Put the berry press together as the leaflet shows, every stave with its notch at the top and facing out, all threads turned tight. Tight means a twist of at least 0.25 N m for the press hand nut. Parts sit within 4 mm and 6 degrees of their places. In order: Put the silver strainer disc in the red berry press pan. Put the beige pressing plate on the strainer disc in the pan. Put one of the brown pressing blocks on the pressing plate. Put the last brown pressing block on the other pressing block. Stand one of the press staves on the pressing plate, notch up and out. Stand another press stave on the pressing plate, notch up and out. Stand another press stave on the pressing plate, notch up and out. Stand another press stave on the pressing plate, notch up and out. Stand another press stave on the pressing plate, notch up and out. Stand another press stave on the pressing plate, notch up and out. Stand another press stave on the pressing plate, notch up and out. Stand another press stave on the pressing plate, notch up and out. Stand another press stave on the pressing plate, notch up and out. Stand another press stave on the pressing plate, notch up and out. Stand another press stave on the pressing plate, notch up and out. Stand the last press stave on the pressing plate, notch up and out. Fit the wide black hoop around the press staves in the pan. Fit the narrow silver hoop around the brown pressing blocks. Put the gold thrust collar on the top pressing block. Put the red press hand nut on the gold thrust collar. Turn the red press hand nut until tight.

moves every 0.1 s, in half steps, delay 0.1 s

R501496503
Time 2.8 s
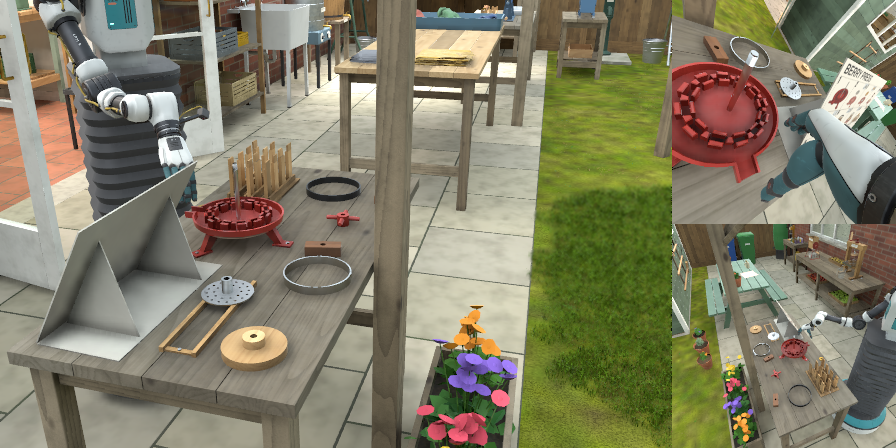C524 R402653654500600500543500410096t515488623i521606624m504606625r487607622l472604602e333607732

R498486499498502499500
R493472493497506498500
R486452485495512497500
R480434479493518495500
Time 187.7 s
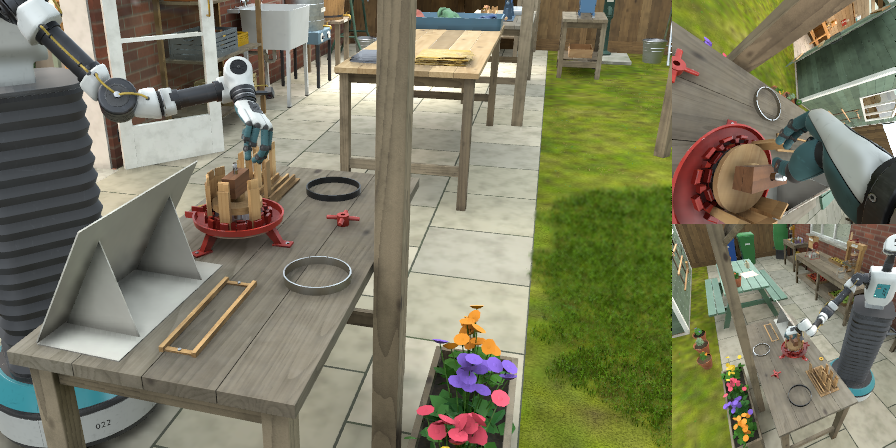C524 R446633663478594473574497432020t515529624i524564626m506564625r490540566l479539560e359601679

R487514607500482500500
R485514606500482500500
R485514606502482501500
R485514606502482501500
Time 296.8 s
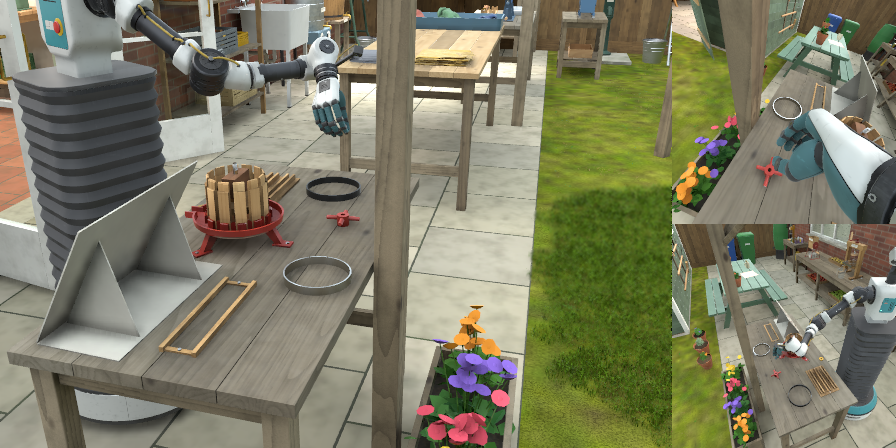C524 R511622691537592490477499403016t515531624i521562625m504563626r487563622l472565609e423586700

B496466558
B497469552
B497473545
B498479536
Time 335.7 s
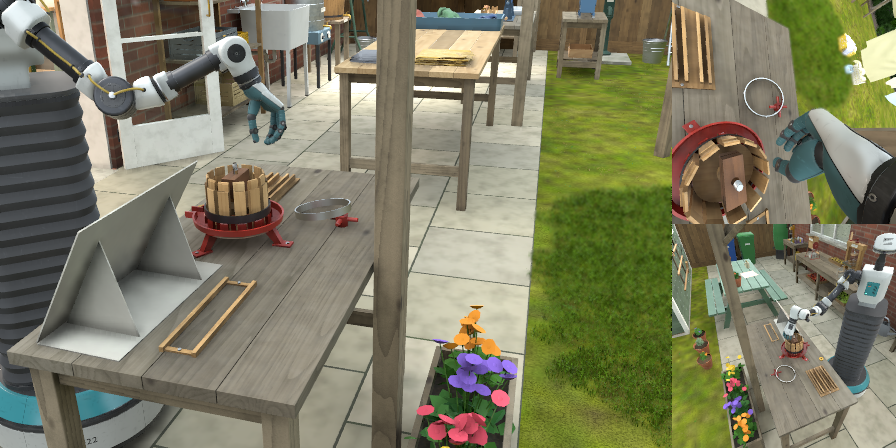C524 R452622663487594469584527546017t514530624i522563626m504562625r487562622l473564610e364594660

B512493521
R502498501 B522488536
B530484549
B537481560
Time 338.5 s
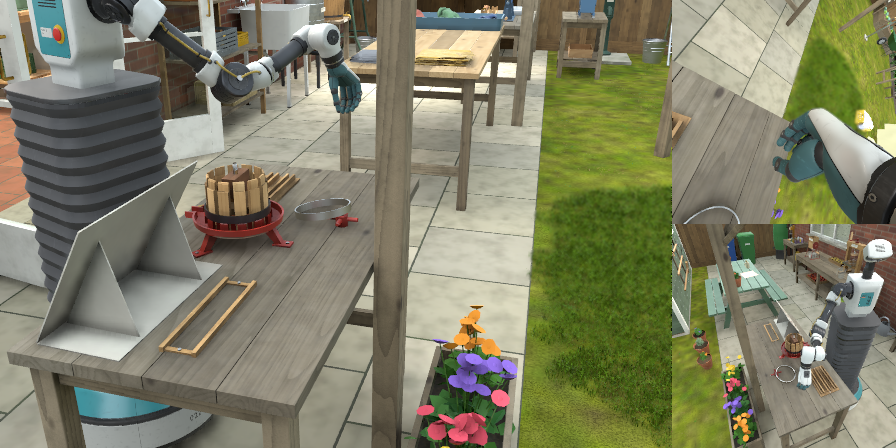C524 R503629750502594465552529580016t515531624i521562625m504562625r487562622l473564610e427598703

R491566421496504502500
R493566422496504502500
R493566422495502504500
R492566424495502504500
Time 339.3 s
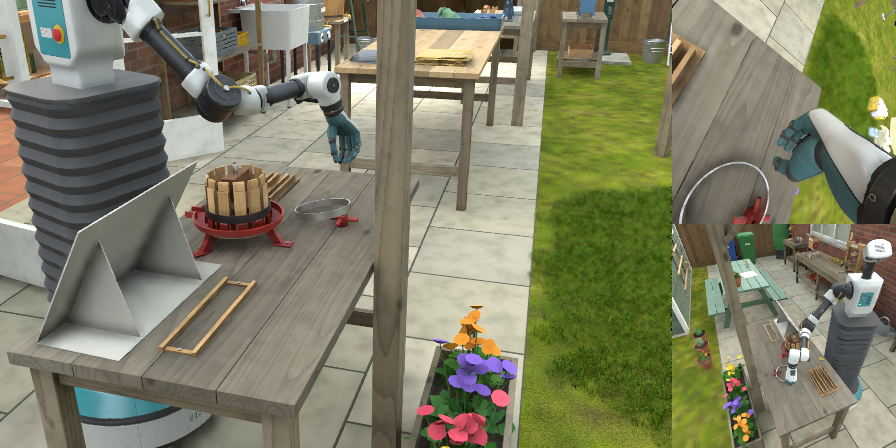C524 R500658717496591459554536576016t515531624i521562625m504562625r487562622l473564610e422600676

R493566439496502502500
R496556463
R496544485
R497524498
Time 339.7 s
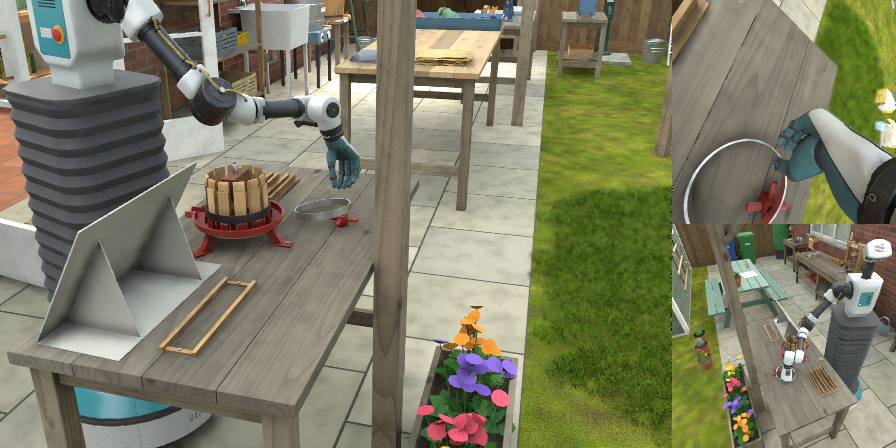C524 R500672706494590458555538575016t515531624i521562625m504562625r487562622l473564610e420601676

hold
R499496502
hold
hold
hold
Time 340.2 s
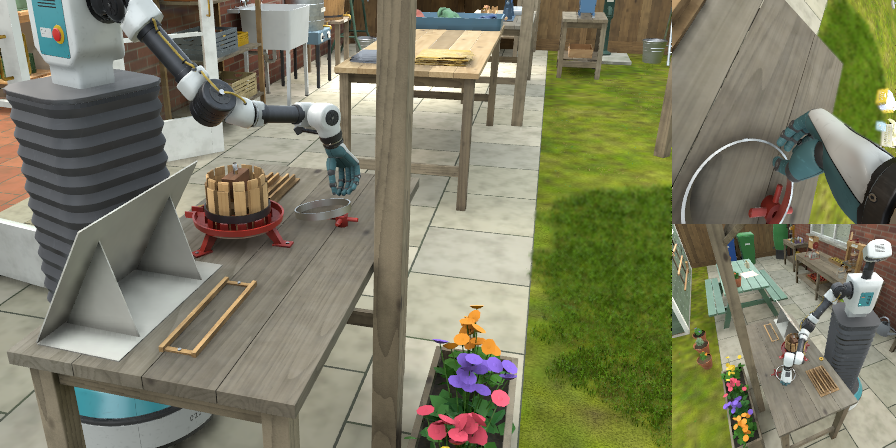C524 R500674706495590457555538575016t515531624i521562625m504562625r487562622l473564610e420602677

hold
R499496502
hold
R499496502
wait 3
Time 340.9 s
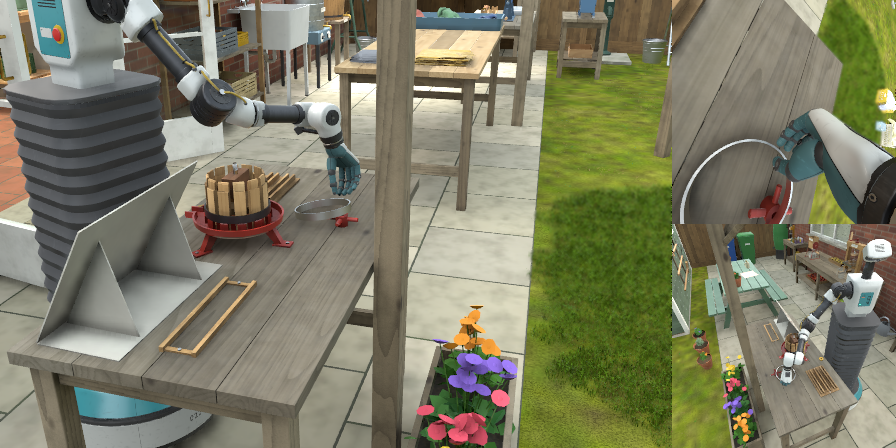C524 R500674706495590457555538575016t515531624i521562625m504562625r487562622l473564610e420602677

R497510505
R494524508
R495532507499500502500
R498528503
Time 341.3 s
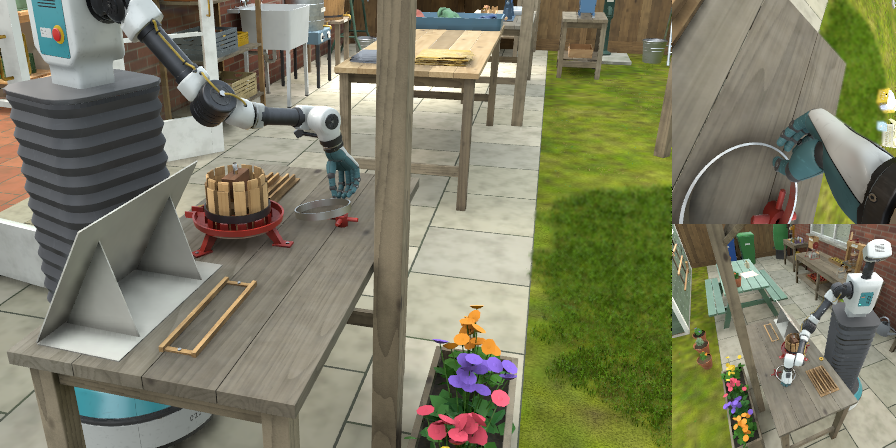C524 R499679707494590457554539574016t515531624i521562625m504562625r487562622l473564610e419603681

R498516503
hold
hold
hold
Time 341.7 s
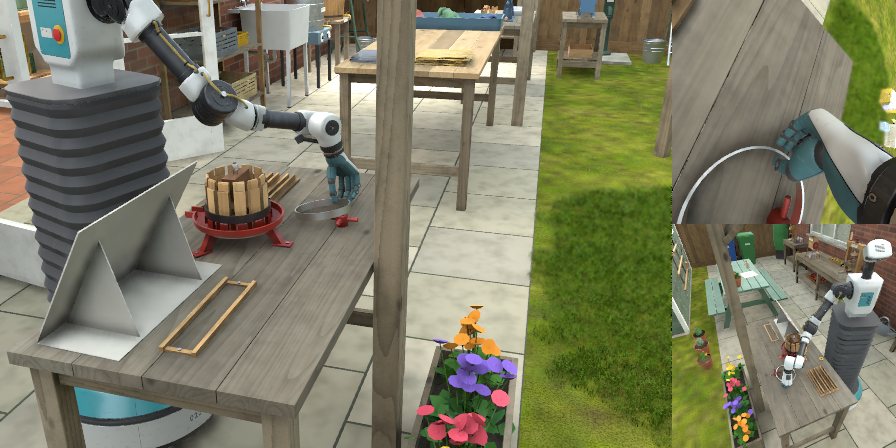C524 R500681708494590457554539574016t515531624i521562625m504562625r487562622l473564610e419603684

Rt500504500i500496500m500495500r500494500l500494500
hold
Rt500504500i500496500m500495500r500494500l500494500
Rt500504500i500495500m500495500r500494499l500494500
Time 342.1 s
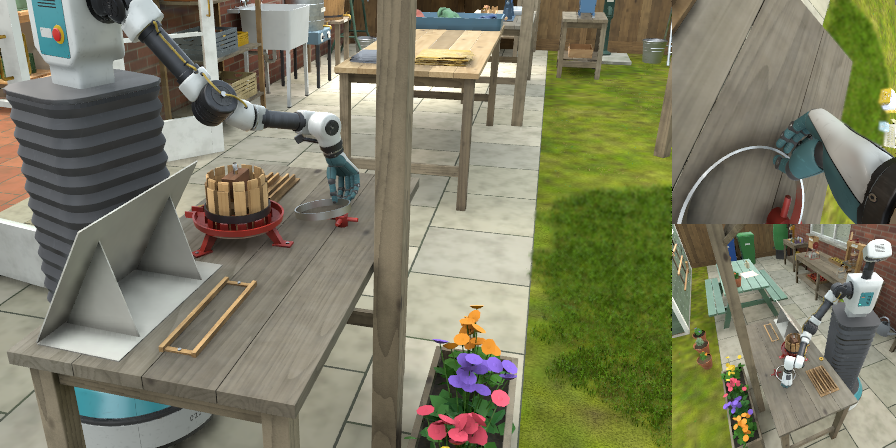C524 R499681708494590457554539574008t515535624i521559625m504557625r487557622l473559610e419603683

Rt500504500m500495500r500494500l500494500
Rt500504500i500495500m500495500
Rt500501500i500495500m500499500
Rt501505498i500498499m500498498r500497500l500497499
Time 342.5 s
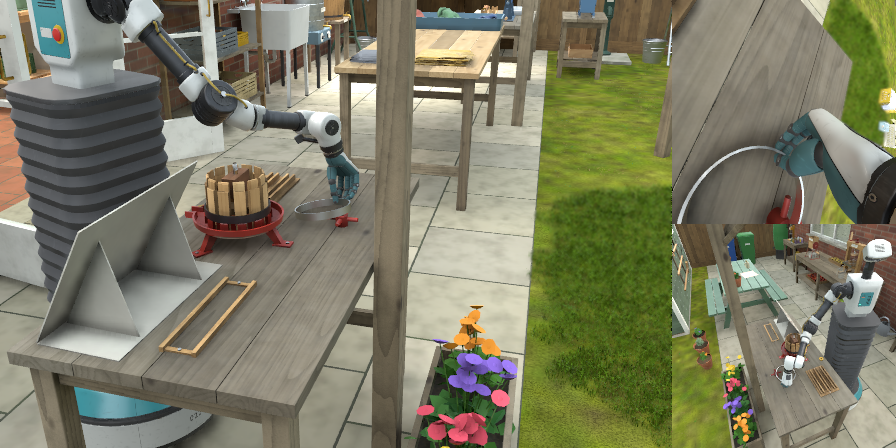C524 R500681708494590457554539574002t515537625i521554626m504554626r487551622l473553610e419603683

Rt502517494i500493497m500495497
Rt503528488i499488494m501492496
Rt504530486i499486493m501491496
Ri499485493m501490495r501499499
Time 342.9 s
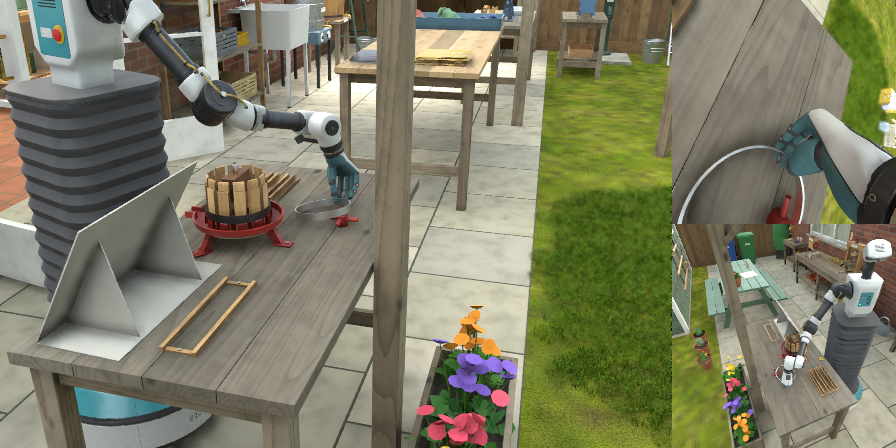C524 R500681708494590457554539574000t515540624i521553625m504554625r487549622l472551609e419604683

Rr501498499
Rt503527487
Rr500499500
Rr500497498
hold
R498494499
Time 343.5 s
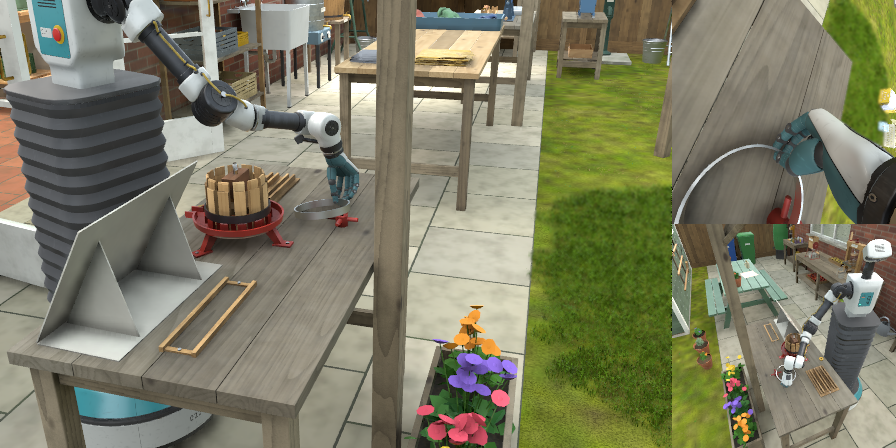C524 R500682708494590457554539575000t517540624i525553625m505553625r487547621l472551609e419604683

hold
hold
Rt501528486i495484492r501499500
R497494501
R497490501
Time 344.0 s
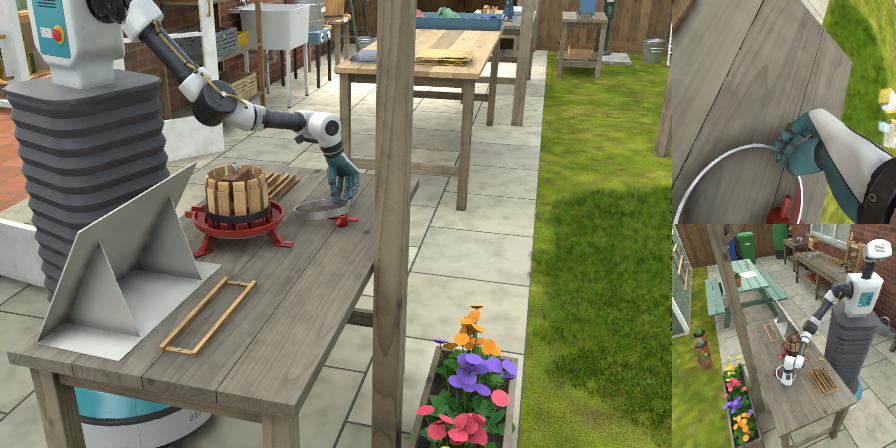C524 R500681707494590457554539575000t517540624i524553625m505553625r488547621l472551609e419603683

R497472501
R497452501
R497432505500500500500
R496418517502500501500
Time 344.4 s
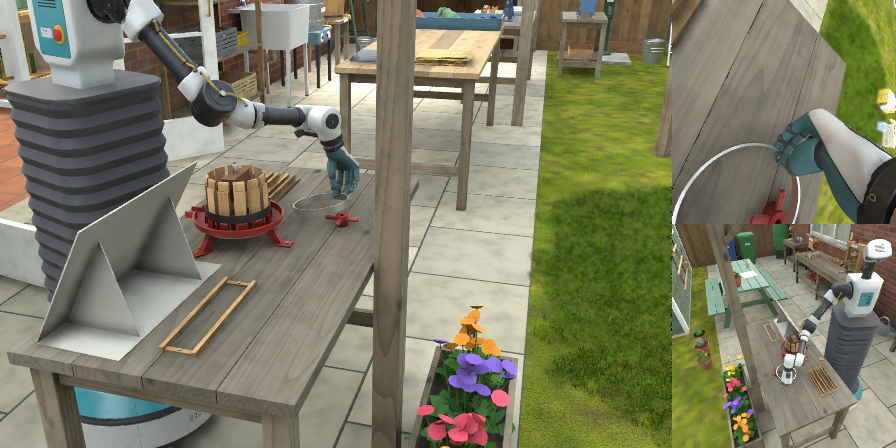C524 R500673708495590458554538575000t517539624i523553625m504553625r488547621l472551609e420602677

R497412537505500503500r500498499
R496412555507500505500
R496410570508500506500
R495414574510500507500
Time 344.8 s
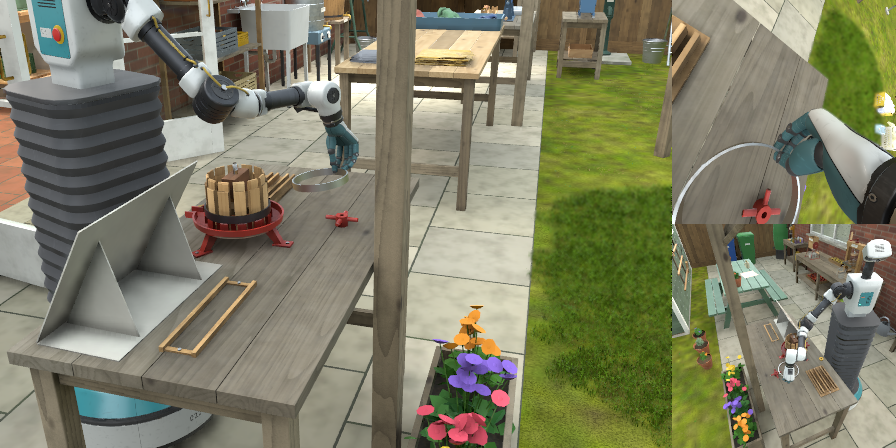C524 R499656718493592462554535577000t517539624i523553625m504553625r488546620l472551609e423598675

R496416573510500507500
R495414571508500506500
R496414570508500506500
R496416570508500506500
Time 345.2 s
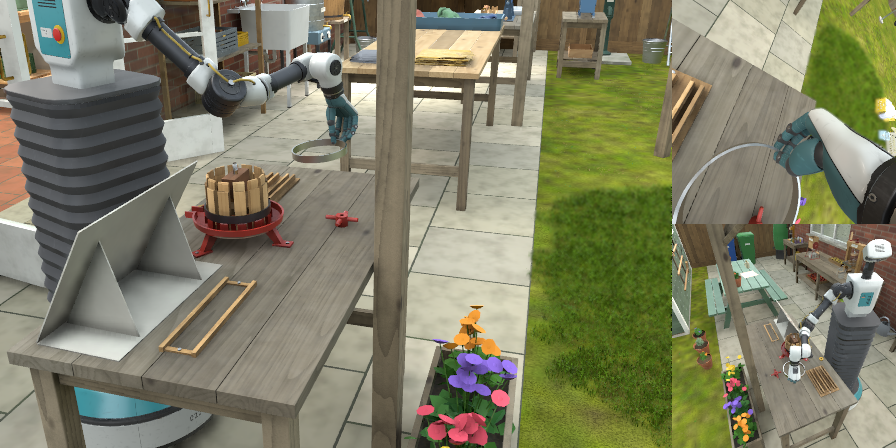C524 R498639733489595469552532579000t517539624i523553625m504553625r488546620l472551609e427596684

R496414570510498507500
R492418568508498506500
R494432554507500505500
R496452538505500503500
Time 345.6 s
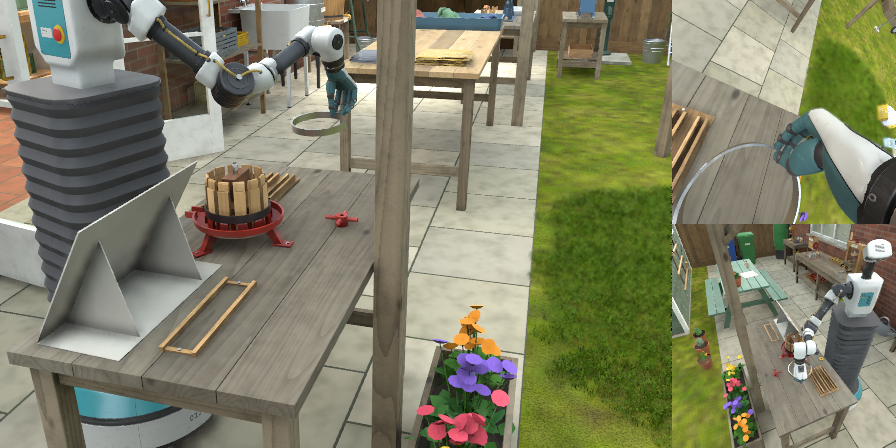C524 R498624747486596476551528582000t517539624i523553625m504553625r488546620l472551609e431593695

R498474518t500528486
hold
hold
R496494499
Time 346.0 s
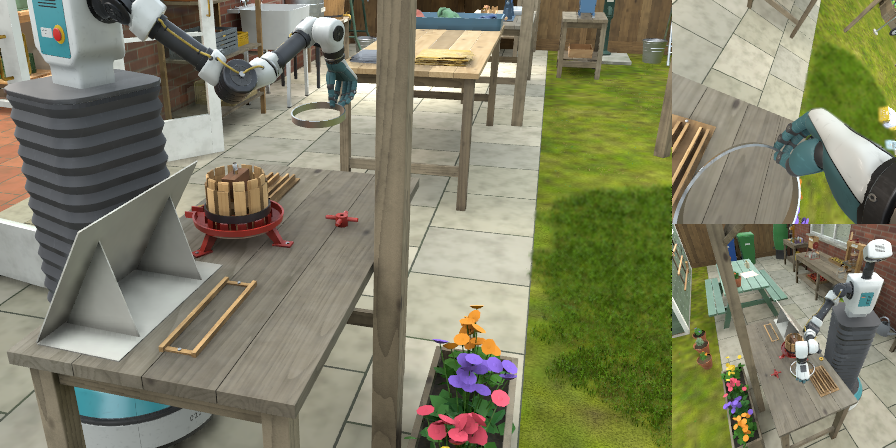C524 R498621750486596477550527582000t516539624i523553625m504553625r488546620l472551609e431593698

B500500499
B497502492
B492507480
R495492497499500502500 B487512465
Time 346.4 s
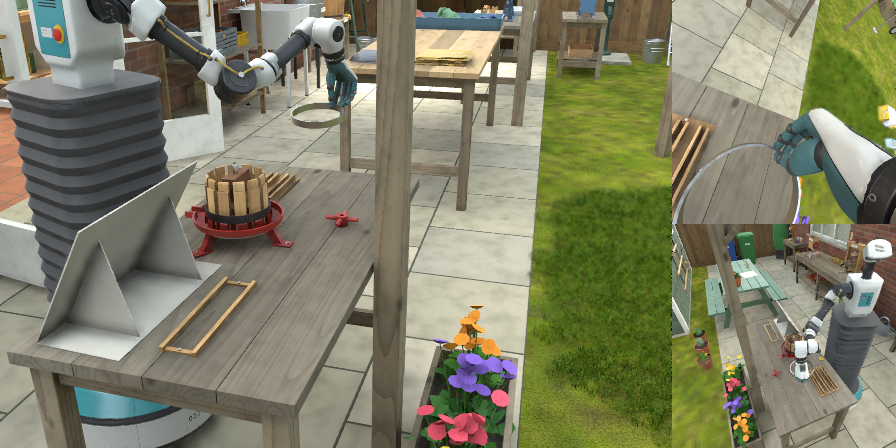C524 R497622746485596477552527581000t516539624i523553625m504553625r488546620l472551609e429593695

Rr501497499 B482517452
B478520441
B475524433
B474525428
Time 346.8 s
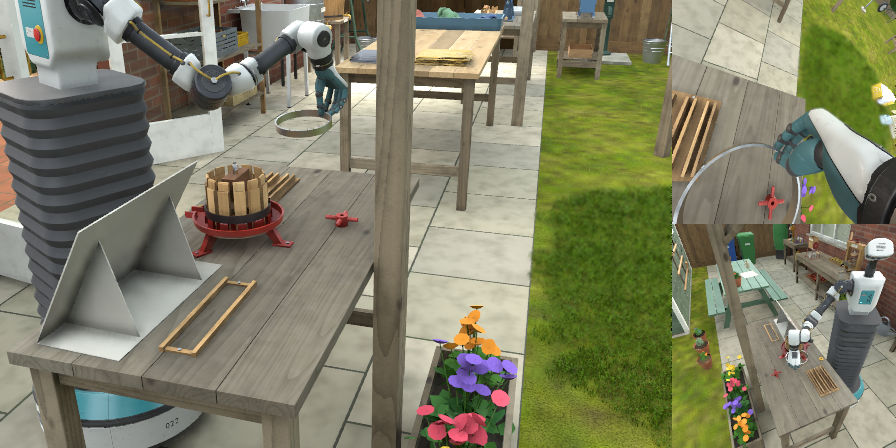C524 R486621715481596480565527571000t516539624i523553625m504553625r489546621l472551609e411593677

B473526425
R498496503 B474525428
B475524433
B478521440
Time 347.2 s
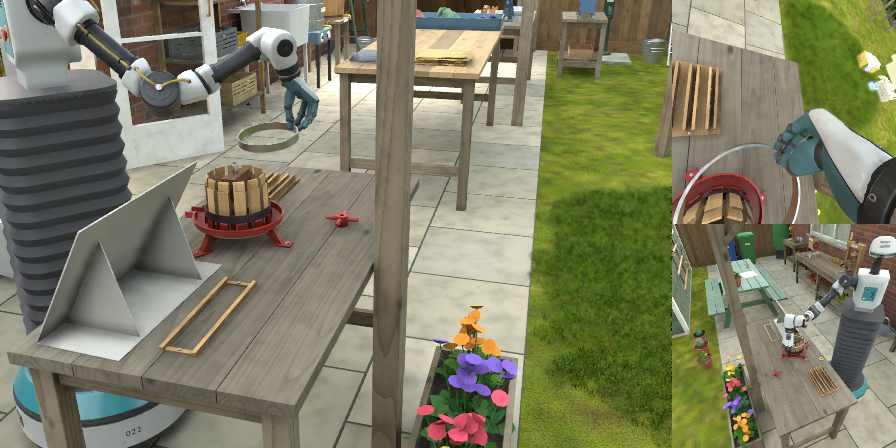C524 R465621680477596485579527555000t516539624i523553625m504553625r489545621l472551609e384593659

B482516451
B487512464
B492508478
hold
